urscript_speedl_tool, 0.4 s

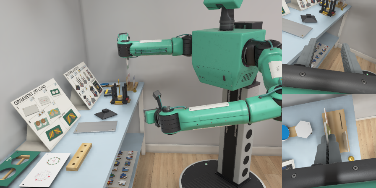R -135 369 1980, 5 87 49, 99 0 -12, 2. L 25 406 937, -27 20 94, 96 -1 28, 47. Base. Camera 637, -2 33 94, 100 5 0

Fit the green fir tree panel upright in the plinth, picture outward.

speedl(in_tool([-0.079, -0.036, -0.196, 0.04, 0.01, -0.06]), a=5) # right
rq_move(255) # right
speedl(in_tool([0.000, 0.000, 0.000, 0.00, 0.00, 0.00]), a=5) # left
rq_move(147) # left
set_base([0.000, 0.000, 0.000])
